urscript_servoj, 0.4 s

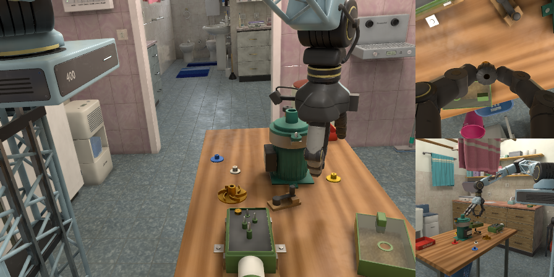R joints 53 75 68 113 -83 63 -10, 658 -38 159, 1 2 -100, 41 91 2, 22, tips 0 -21 176, 30 127 155, 0 24 178, -30 126 156. Torso joints 678. Base. Camera 486 -658 488, -8 92 -39, 100 6 -7
servoj([0.9218, 1.3064, 1.1826, 1.9702, -1.4537, 1.0951, -0.1822])
rq_move(219)
set_thumb([0.000, -0.021, 0.176])
set_index([0.030, 0.127, 0.155])
set_middle([0.000, 0.024, 0.178])
set_ring([-0.030, 0.126, 0.156])
set_torso([0.678])
set_base([0.000, 0.000, 0.0000])

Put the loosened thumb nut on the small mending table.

servoj([0.8807, 1.3892, 1.0763, 1.9354, -1.5773, 1.0273, 0.1810])
rq_move(244)
set_thumb([0.000, -0.009, 0.171])
set_middle([0.000, 0.005, 0.172])
